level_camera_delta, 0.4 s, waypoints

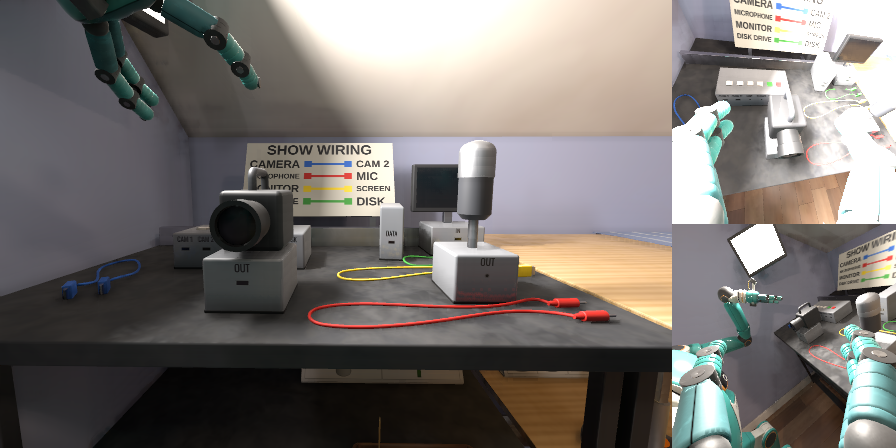R 286 -131 186, -91 7 41, 40 40 82, 126, tips 0 -75 146, 12 74 147, -12 74 147. L -159 -107 354, 24 53 81, 97 -14 -20, 116, tips 0 67 146, 12 -67 147, -12 -67 147. Base. Camera 938, 0 12 99, 100 0 0

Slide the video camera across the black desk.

R500500500 L523562524472491514484t500495500i500504500m500504500
